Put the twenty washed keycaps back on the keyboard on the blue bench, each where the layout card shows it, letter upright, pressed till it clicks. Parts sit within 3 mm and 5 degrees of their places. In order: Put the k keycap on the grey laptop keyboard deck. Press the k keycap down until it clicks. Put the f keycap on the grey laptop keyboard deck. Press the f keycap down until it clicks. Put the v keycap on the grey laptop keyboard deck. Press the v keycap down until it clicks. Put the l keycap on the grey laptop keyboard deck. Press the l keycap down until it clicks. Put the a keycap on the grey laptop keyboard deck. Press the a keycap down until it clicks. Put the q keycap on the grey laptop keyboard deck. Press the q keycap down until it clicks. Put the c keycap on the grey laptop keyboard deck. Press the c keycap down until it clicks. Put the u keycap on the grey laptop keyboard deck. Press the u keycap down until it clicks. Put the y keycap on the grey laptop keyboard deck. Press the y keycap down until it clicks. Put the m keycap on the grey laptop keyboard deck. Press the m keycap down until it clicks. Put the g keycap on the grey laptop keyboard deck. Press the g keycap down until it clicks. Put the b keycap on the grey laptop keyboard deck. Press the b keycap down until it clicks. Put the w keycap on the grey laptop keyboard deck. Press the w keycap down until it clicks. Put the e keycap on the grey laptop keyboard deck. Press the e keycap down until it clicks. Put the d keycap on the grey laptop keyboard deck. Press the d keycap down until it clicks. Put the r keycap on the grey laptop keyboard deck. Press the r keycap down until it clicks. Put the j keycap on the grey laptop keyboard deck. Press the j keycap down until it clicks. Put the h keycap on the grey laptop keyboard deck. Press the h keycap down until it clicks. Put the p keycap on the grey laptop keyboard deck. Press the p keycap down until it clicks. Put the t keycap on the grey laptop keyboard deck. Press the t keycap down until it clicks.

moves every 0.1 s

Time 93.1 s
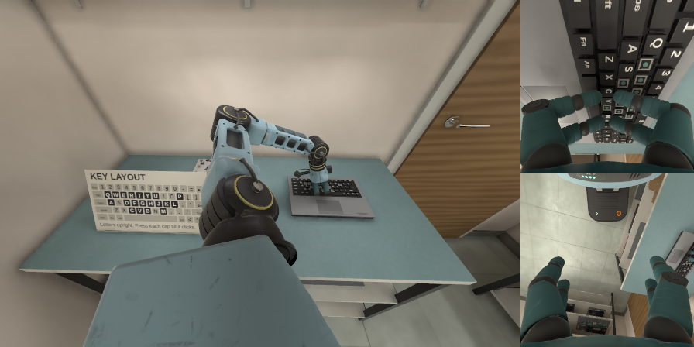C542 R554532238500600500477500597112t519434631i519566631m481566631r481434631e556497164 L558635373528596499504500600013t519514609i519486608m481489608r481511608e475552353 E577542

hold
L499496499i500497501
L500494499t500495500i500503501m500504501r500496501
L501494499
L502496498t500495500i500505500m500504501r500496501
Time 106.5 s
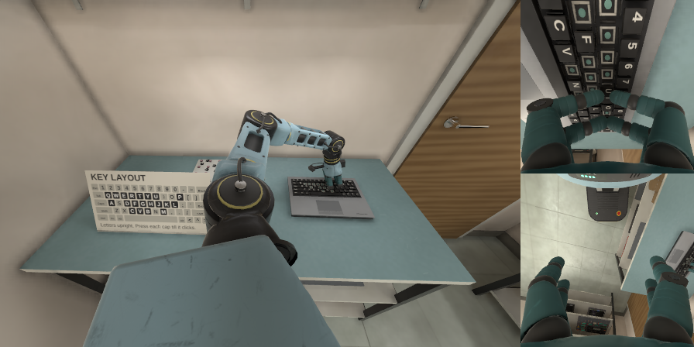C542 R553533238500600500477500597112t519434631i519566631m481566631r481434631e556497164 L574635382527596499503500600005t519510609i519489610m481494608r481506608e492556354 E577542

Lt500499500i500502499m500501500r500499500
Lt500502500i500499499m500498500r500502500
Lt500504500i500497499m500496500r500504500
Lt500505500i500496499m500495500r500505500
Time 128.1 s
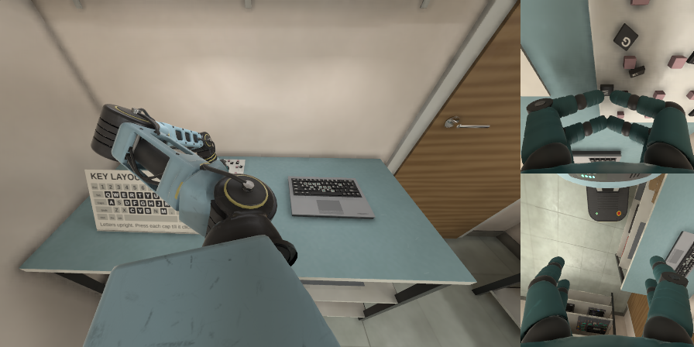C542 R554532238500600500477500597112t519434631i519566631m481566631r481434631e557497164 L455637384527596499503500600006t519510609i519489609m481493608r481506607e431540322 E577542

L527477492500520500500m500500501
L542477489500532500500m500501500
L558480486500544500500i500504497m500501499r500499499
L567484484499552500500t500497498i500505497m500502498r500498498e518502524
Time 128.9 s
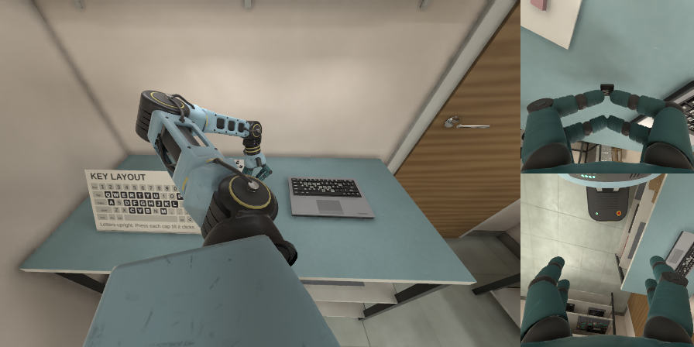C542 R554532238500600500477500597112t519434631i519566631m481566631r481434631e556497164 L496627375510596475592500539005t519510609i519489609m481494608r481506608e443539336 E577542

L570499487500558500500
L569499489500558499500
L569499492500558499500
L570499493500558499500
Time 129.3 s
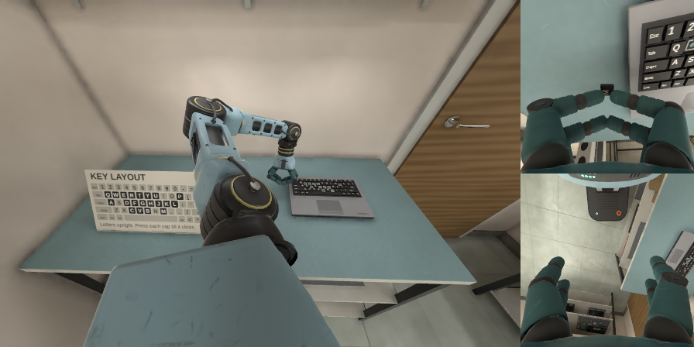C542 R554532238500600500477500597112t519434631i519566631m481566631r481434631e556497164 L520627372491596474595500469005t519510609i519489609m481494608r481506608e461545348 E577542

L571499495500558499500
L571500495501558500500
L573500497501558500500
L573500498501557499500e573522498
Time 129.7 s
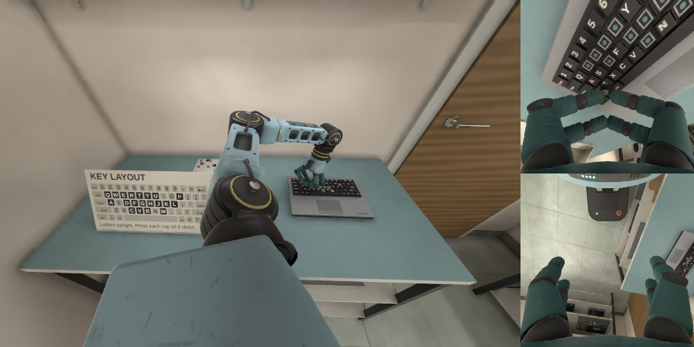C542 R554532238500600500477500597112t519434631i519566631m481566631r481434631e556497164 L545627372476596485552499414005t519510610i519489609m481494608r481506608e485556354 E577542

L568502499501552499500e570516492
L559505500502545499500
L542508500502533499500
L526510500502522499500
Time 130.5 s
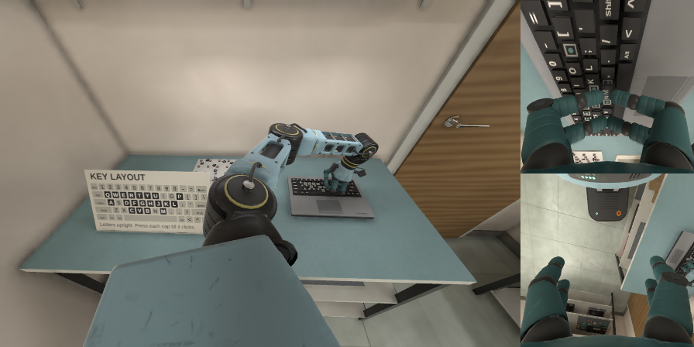C542 R553532238500600500477500597112t519434631i519566631m481566631r481434631e556497164 L566632373472596501497500400005t519510609i519489609m481493608r481506608e510562349 E577542

L499500499
L499499499500500500500
Lr500499500
L499499499
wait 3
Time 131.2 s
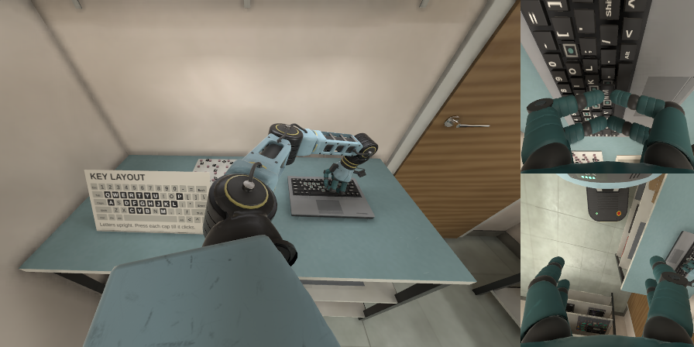C542 R553532238500600500477500597112t519434631i519566631m481566631r481434631e556497164 L566632373472596501497500400006t519510610i519489609m481493607r481507608e510563349 E577542

hold
L498499498
hold
hold
L499498499
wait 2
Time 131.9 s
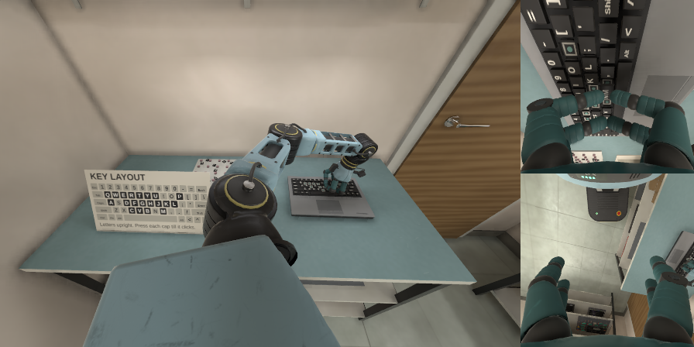C542 R553532238500600500477500597112t519434631i519566631m481566631r481434631e556497164 L566632373472596501497500400006t519510610i519489609m481493607r481507608e510562349 E577542

L498503499t500496497i500506496m500503499r500497498
L498506499m500503498
L498507499m500504498r500496497
L499505499t500497498i500505497m500502499r500497499
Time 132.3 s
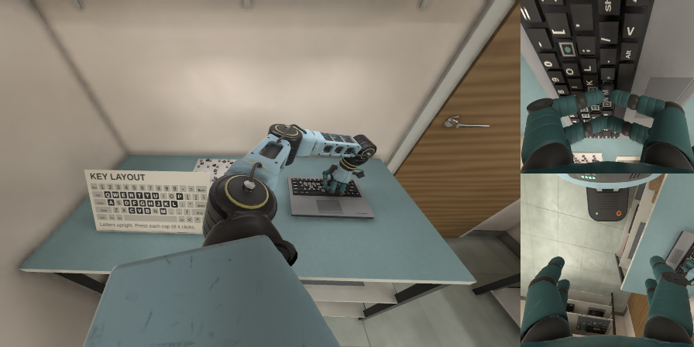C542 R553532238500600500477500597112t519434631i519566631m481566631r481434631e556497164 L566634373472596501497500400005t519510609i519489609m481494607r481506608e510563349 E577542

Lt500499500i500502499m500501500r500499500
Lt500501500i500499500m500498500r500502500
Lt500504500i500496500m500496500r500504500
Li500495500m500496500r500504500
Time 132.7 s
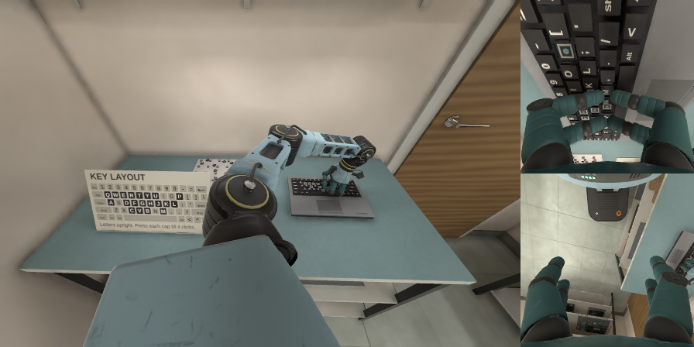C542 R553532238500600500477500597112t519434631i519566631m481566631r481434631e556497164 L566635373472596501497500400007t519511609i519488609m481492608r481508608e510563349 E577542

Li500497500m500495500r500505500
Lm500497500
hold
Lt500502501
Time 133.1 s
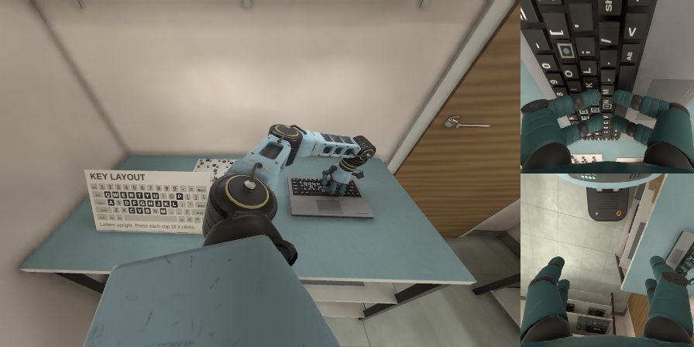C542 R553532238500600500477500597112t519434631i519566631m481566631r481434631e556497164 L566635373472596501497500400013t519514609i519485610m481488608r481512608e510563349 E577542

L499497498
L499494498t500495500i500505500m500504501r500496501
L498494499t500495500
Lt500494499i500505499
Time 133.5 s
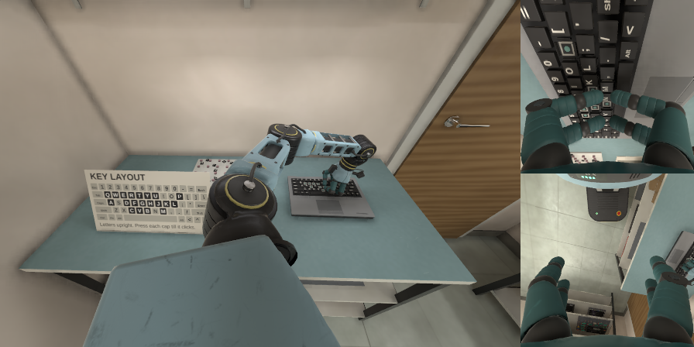C542 R553532238500600500477500597112t519434631i519566631m481566631r481434631e556497164 L565633373472596501497500400005t519510609i519489610m481491609r481510609e509563349 E577542

Lt500495500i500505500m500504501r500495501
L499500499t500495500i500505500m500505501r500495500
Lt500496500i500505500m500504500
L499501499t500499499i500502499m500502499r500498498
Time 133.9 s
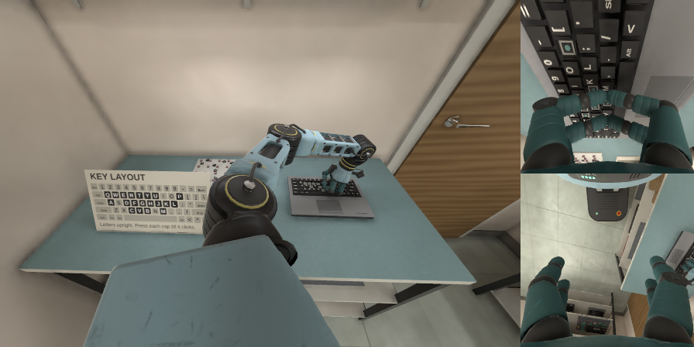C542 R553532238500600500477500597112t519434631i519566631m481566631r481434631e556497164 L565634373472596501497500400000t519506610i519493610m481494610r481507610e509563349 E577542

L499502499t500498498i500503497m500503497r500496497
L499504499i500503497
L499507498i500503498
L499508498m500503498
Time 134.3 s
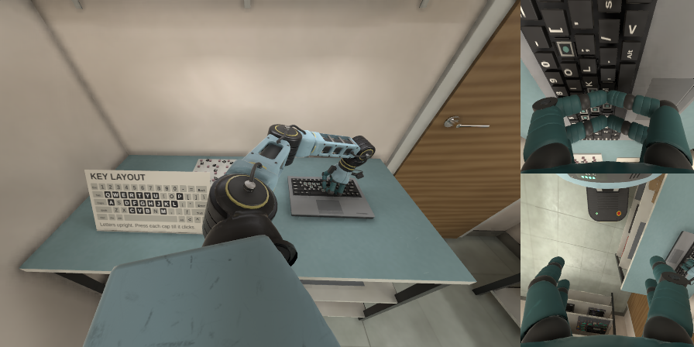C542 R553532238500600500477500597112t519434631i519566631m481566631r481434631e556497165 L566635373473596501497500400000t519505608i519493608m481494609r481506609e510563349 E577542

L499508499t500496498i500506496m500507495r500493495
Lt500493496i500510493m500511492r500489491
Lt500493496i500511493m500512491r500488490
L499505500
hold
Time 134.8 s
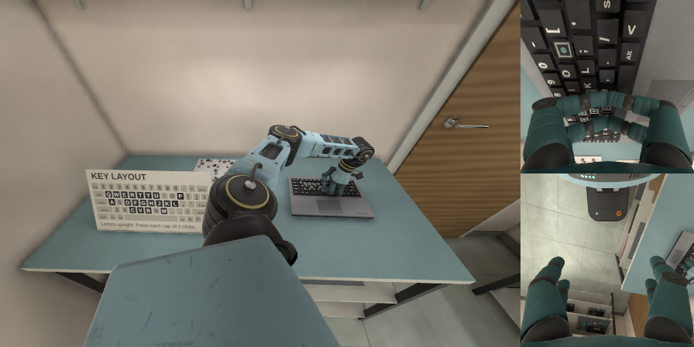C542 R554532239500600500477500597112t519434631i519566631m481566631r481434631e556497165 L566636373474596501497500400000t519504607i519494607m481495609r481505609e510564350 E577542

L499503500
L499495500
L498487500
L494479500500499501500t500497498i500507496m500507494r500493494
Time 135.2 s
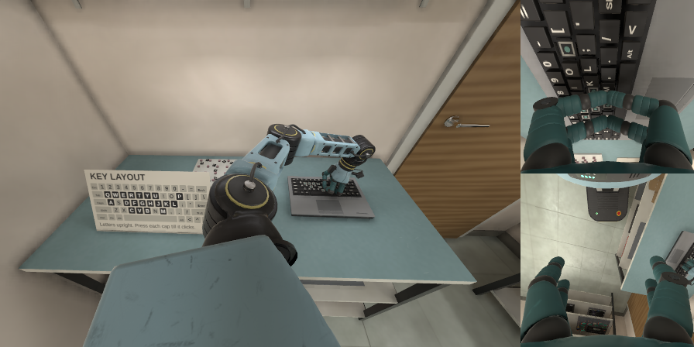C542 R554532238500600499477500597112t519434631i519566631m481566631r481434631e555497164 L565633373473596501497500400000t519504608i519494608m481495609r481505609e509563349 E577542

L486476499500498501500t500503500i500499499m500499498r500501498
L471479500500494500500t500508501i500494501m500493500r500507500
L455485502500491500500i500494501
L439492505500487500500i500495501
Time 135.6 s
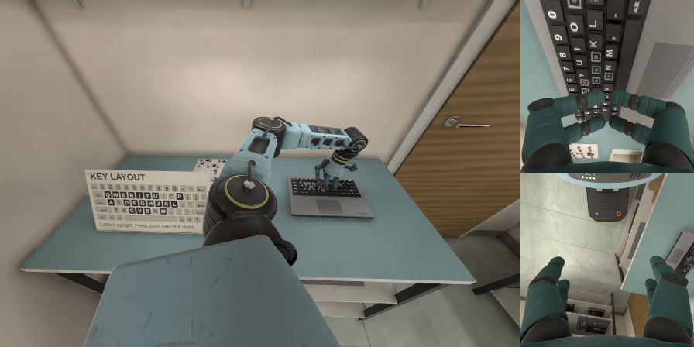C542 R553532238500600500477500597112t519434631i519566631m481566631r481434631e556497165 L554627374473596500504501400006t519511609i519489609m481490609r481511609e499559353 E577542

L429496506499485501500m500497501
L423498506499484501500
L421499506499483501500
L420499506499483501500
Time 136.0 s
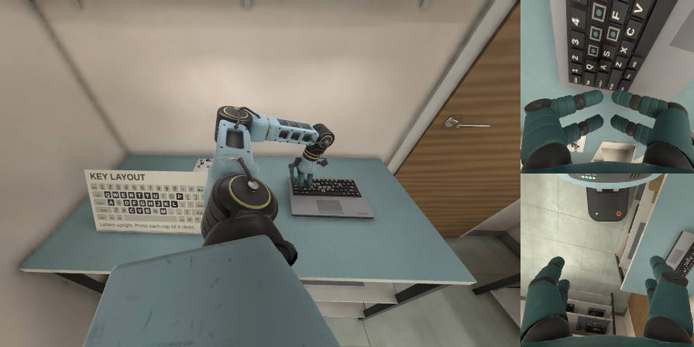C542 R553532238500600500477500597112t519434631i519566631m481566631r481434631e556497164 L528627376473596494523501403009t519512609i519488609m481488609r481512609e477553353 E577542

L421499506499483500500e443478485
L421499507499483500500e447480481
L421499507499483500500e450481477
L421500507500483501500e455483475
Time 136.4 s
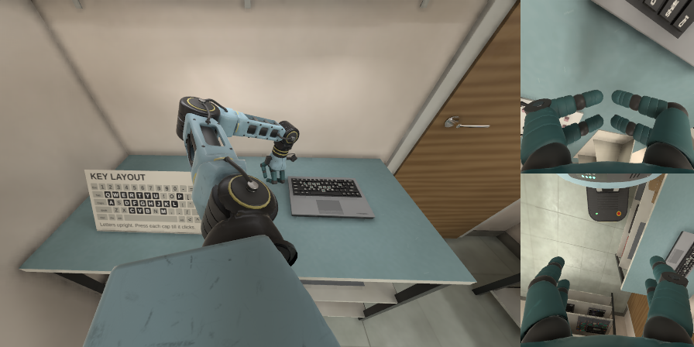C542 R554532238500600500477500597112t519434631i519566631m481566631r481434631e556497164 L501627378476596488542500409009t519512609i519488609m481488609r481512609e457545347 E577542

L421499506500483501500
L422499506500483501500
L422499506500484501500
L423499507500484500500e474492476
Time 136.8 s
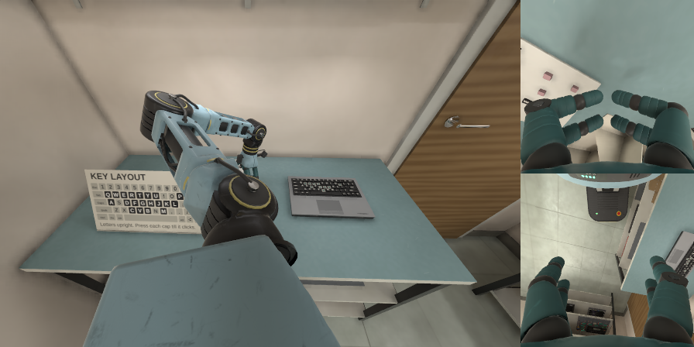C542 R554532238500600500477500597112t519434631i519566631m481566631r481434631e556497164 L474627380478596484560500420009t519512609i519488609m481488609r481512609e444539337 E577542

L423499507500484500500e477496478
L423500507500483500500e481500481
L424502507500484501500e485504485
L431505506500485501500
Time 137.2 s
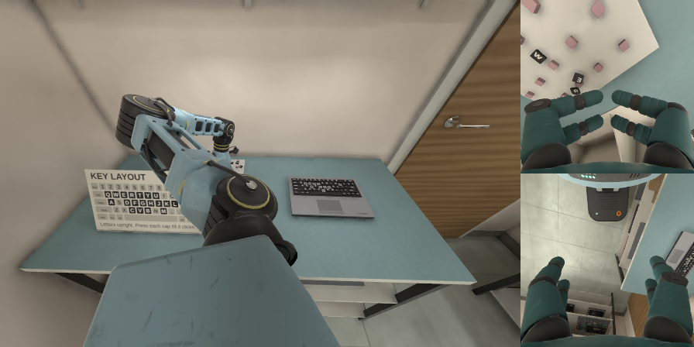C542 R554532238500600500477500597112t519434631i519566631m481566631r481434631e556497165 L447627383482596479575499433009t519512609i519488609m481488609r481512609e437539330 E577542

L441509505500488501500
L457511504501491501500
L473512502501495501500
L487510501
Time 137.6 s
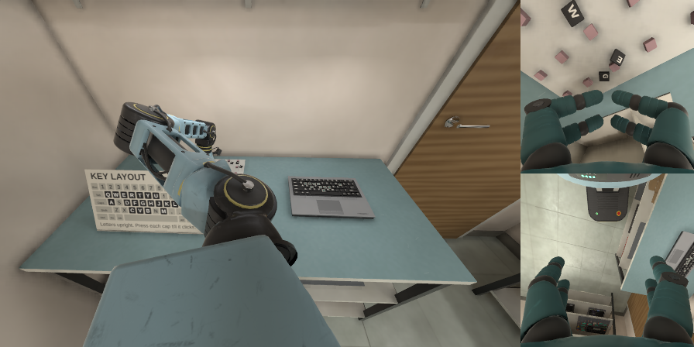C542 R554532238500600500477500597112t519434631i519566631m481566631r481434631e557497164 L433631384484596477581499442009t519512609i519488609m481488609r481512609e436542329 E577542

L495508500
L499505500
L500502499
hold
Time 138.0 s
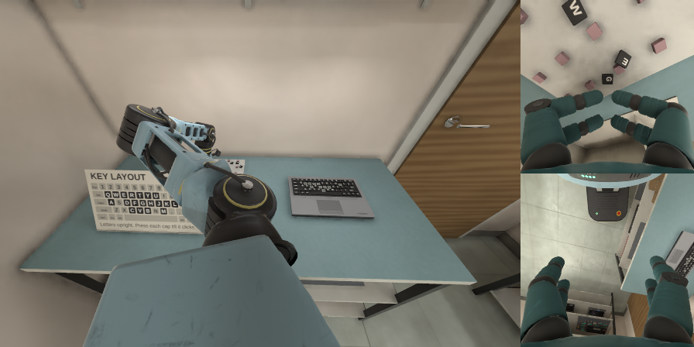C542 R554532238500600500477500597112t519434631i519566631m481566631r481434631e556497164 L432633384484596478581500442009t519512609i519488609m481488609r481512609e436543330 E577542

hold
L500499499500499500500
hold
hold
L500508499
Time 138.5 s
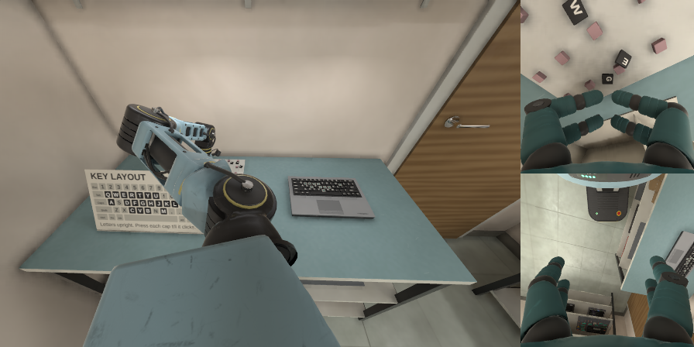C542 R554532238500600500477500597112t519434631i519566631m481566631r481434631e556497164 L432633384484596477582500442009t519512609i519488609m481488609r481512609e436543330 E577542

L500515499
L500517499
L501513500
L500508499
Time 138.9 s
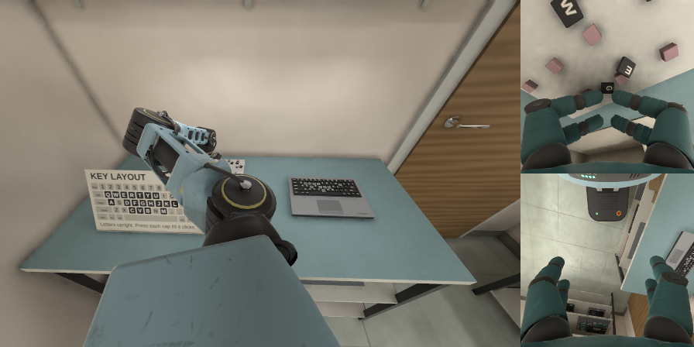C542 R554532238500600500477500597112t519434631i519566631m481566631r481434631e556497164 L432638384484596477582500442009t519512609i519488609m481488609r481512609e437546331 E577542

Lt500495500i500505500m500505500r500495500
hold
Lt500501500i500499500m500505500r500495500
Lt500502500i500499500m500505500r500495500
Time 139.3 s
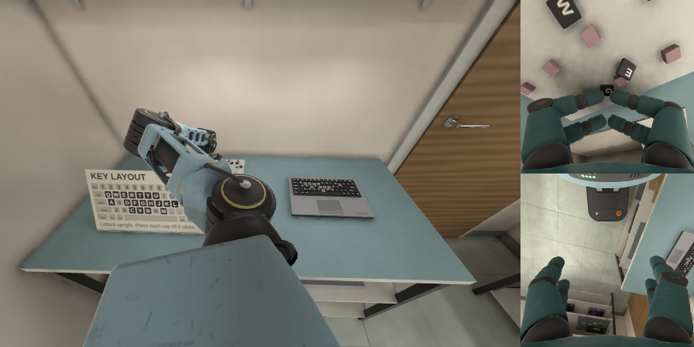C542 R554532238500600500477500597112t519434631i519566631m481566631r481434631e556497165 L432639385484596478582500442006t519510610i519489610m481492609r481508609e437546332 E577542

Lt500498499i500503498m500501499r500499499
Lt500495498i500506497m500503497r500497497
hold
Lm500503497
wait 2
L500496499
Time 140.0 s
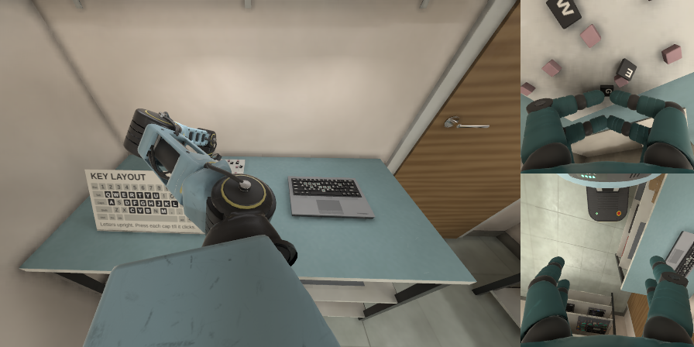C542 R554532238500600500477500597112t519434631i519566631m481566631r481434631e556497165 L432639384484596478582500442006t519510609i519489609m481494608r481506608e437546332 E577542

L501491499500499500500
L506484498500497500500
L514480496500493500500
L530477494500486500500e499490497
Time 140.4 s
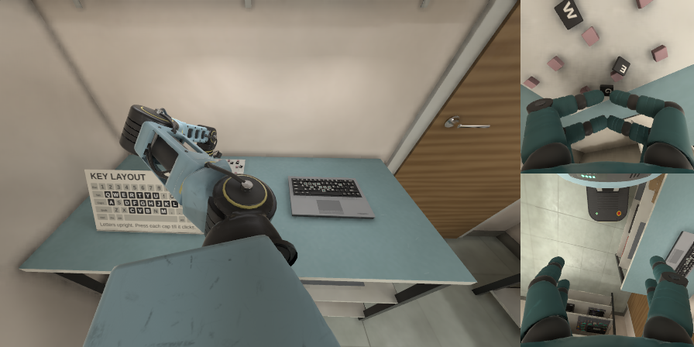C542 R554532238500600500477500597112t519434631i519566631m481566631r481434631e557497164 L434636384485596477583500444005t519510609i519489610m481494608r481506608e437543330 E577542

L547477493500478500500e502490500
L565480492500470500500e506492505
L577483491499465500500e509494508
L585489490499461499500
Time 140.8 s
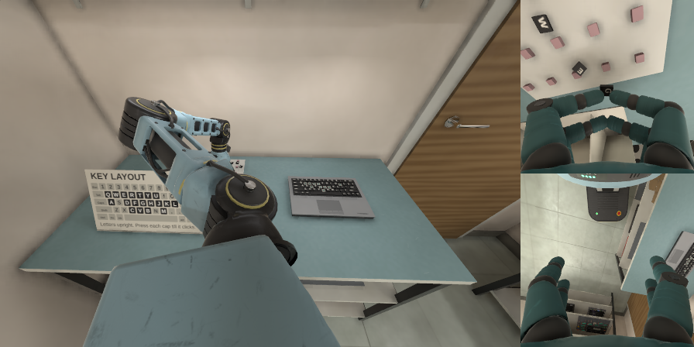C542 R554532238500600500477500597112t519434631i519566631m481566631r481434631e556497165 L455628382492596474597501474005t519510609i519489610m481494608r481506608e438540331 E577542

L587494490499460499500
L588498490499460499500
L588499491500460499500e519506518
L588500492500459499500e521509519
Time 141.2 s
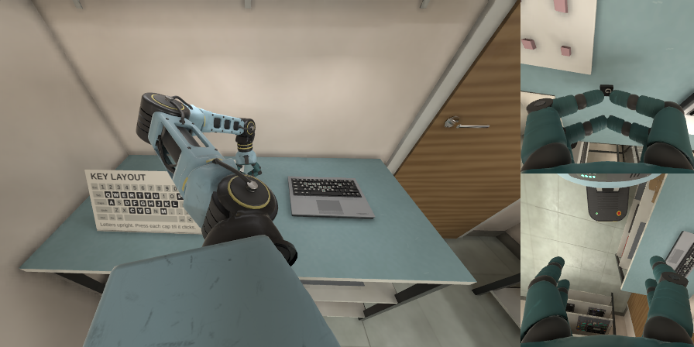C542 R554532238500600500477500597112t519434631i519566631m481566631r481434631e556497164 L485627379505596473598501522005t519510609i519489610m481494608r481506608e444540337 E577542

L587499493500459498500
L587499494500459498500i500507495
L587499495500460498500
L586499495500460499500
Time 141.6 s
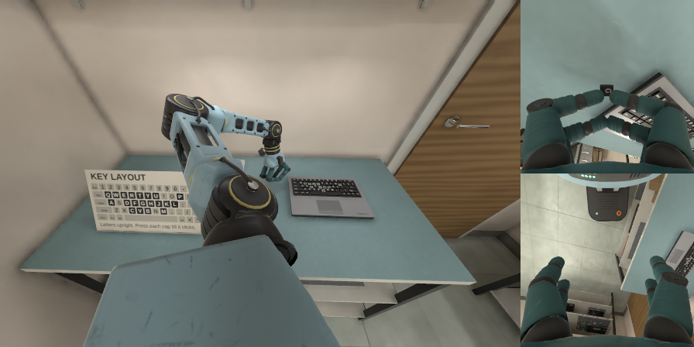C542 R554532238500600500477500597112t519434631i519566631m481566631r481434631e556497164 L516627378517596479576501565005t519510609i519489610m481494608r481506608e453543344 E577542

L586499495500460499500
L585499496500459499500
L583499497501460498500
L575502497501463498500
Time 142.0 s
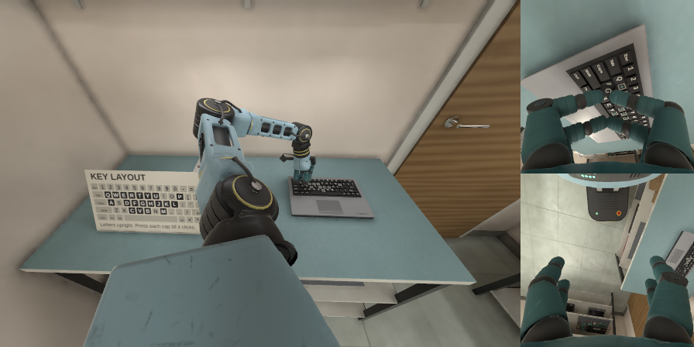C542 R554532238500600500477500597112t519434631i519566631m481566631r481434631e556497164 L546627377524596489537501593005t519510609i519489610m481494608r481506608e468548351 E577542

L564506497501468498500
L547509498501477499500
L530510499501485499500
L515510499501492499500
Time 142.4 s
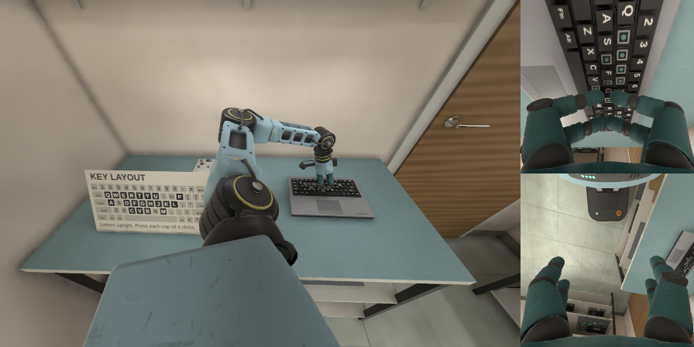C542 R553532238500600500477500597112t519434631i519566631m481566631r481434631e556497164 L564630377527596497507501600005t519510609i519489610m481494608r481506608e480554354 E577542

L506509499
L501505499t500498499i500506496m500501499r500499499
Li500505497r500501500
hold
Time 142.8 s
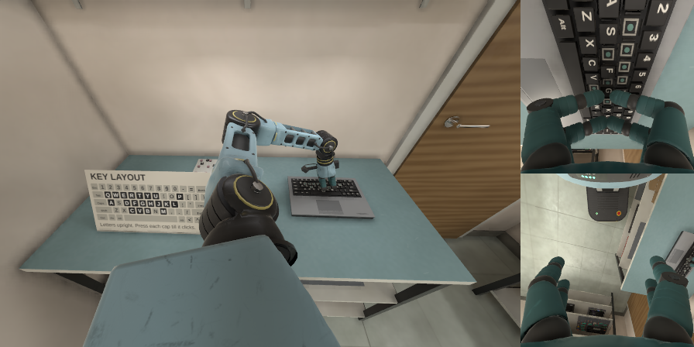C542 R553532238500600500477500597112t519434631i519566631m481566631r481434631e556497164 L566632377527596499503500600005t519510610i519489610m481493608r481506608e482556354 E577542

Lr500499500
hold
hold
L500503499t500496498i500506495m500502498r500497498
L500506499i500507495m500503498
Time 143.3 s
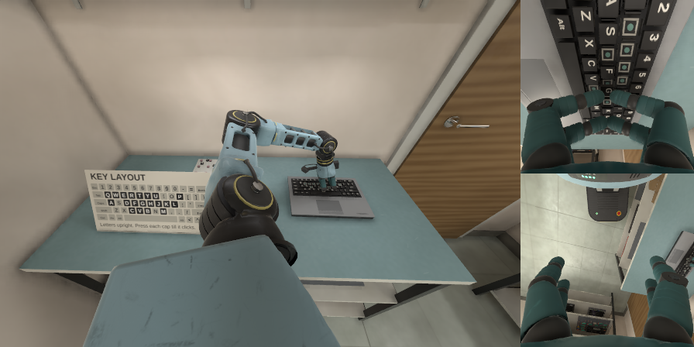C542 R554532238500600500477500597112t519434631i519566631m481566631r481434631e556497164 L566633377528596499503500600005t519510610i519489609m481493608r481507608e482556354 E577542

L500507499t500496497r500496497
L499505499t500496497i500505496r500497498
L499503499t500499499i500502499m500501500r500499500
Lt500501500i500499500m500499500r500502500
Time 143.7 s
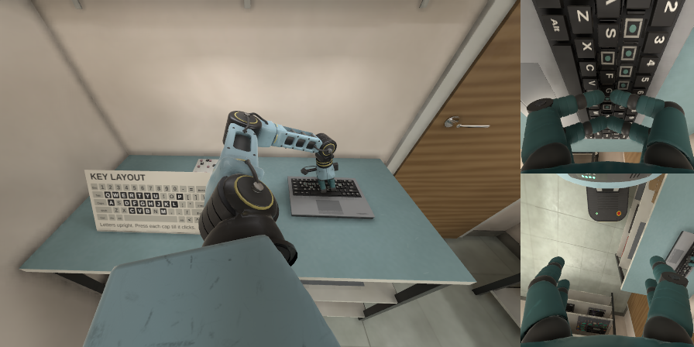C542 R553532238500600500477500597112t519434631i519566631m481566631r481434631e556497164 L566635377528596499504500600005t519511610i519489609m481494608r481506608e482556354 E577542

Lt500504500i500496500m500496500r500504500
Lt500505500i500495500m500495500r500505500
Li500496500
Lm500498500r500502500
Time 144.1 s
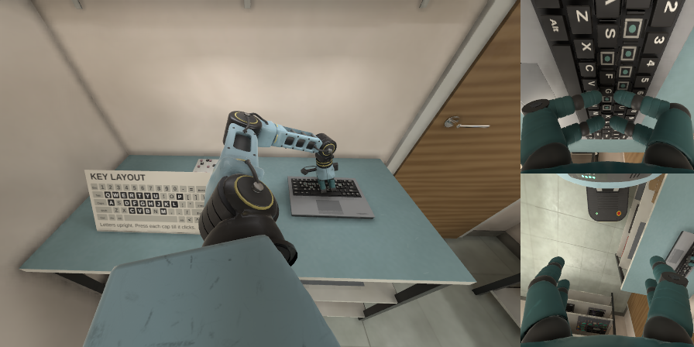C542 R554532238500600500477500597112t519434631i519566631m481566631r481434631e556497164 L566635377527596499504500600013t519515610i519486608m481489608r481511608e482556354 E577542

hold
L500498499i500498502
L500496499i500497502
L500494499t500494499i500503501m500504501r500496501
L500494499i500505500
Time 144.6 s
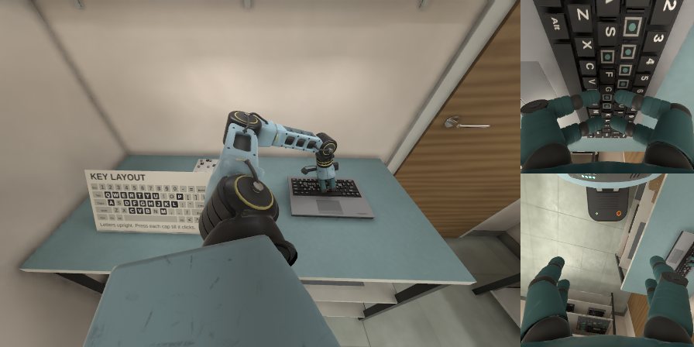C542 R554532238500600500477500597112t519434631i519566631m481566631r481434631e556497164 L566634377528596499504500600014t519515610i519485610m481489608r481511608e482556354 E577542

L501496499t500494499m500504501r500496501
Lt500495500i500505500m500505501r500495501
Lt500495500i500505500m500504500r500496500
L500500499t500495500i500505500
